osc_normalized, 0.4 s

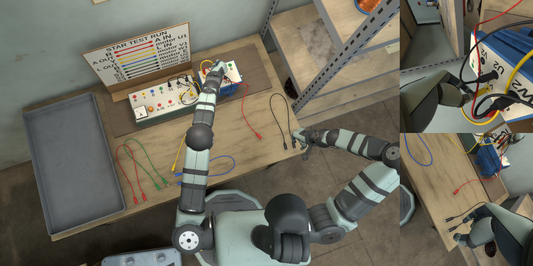R 382 -257 971, -29 -16 -94, 80 49 -33, 17, tips 12 19 104, 13 60 105, 6 36 62, -8 34 55. L 737 75 1018, 64 35 -68, -49 87 0, 0, tips 12 -36 104, 15 -42 104, 6 -37 57, -8 -34 51. Base. Camera 142 170 2268, 24 -1 -97, -6 -100 0

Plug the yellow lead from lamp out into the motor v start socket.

[0.000, 0.000, 0.000, 0.000, 0.000, 0.000, 0.59, 0.000, 0.000, 0.000, 0.000, 0.000, 0.000, 0.000, 0.000, 0.000, 0.000, 0.000, 0.000, 0.000, 0.000, 0.000, 0.000, 0.000, 0.000, 0.89, -0.003, 0.098, 0.018, -0.012, -0.097, 0.020, 0.000, 0.000, 0.034, 0.000, 0.002, 0.028, 0.000, 0.000, 0.000]
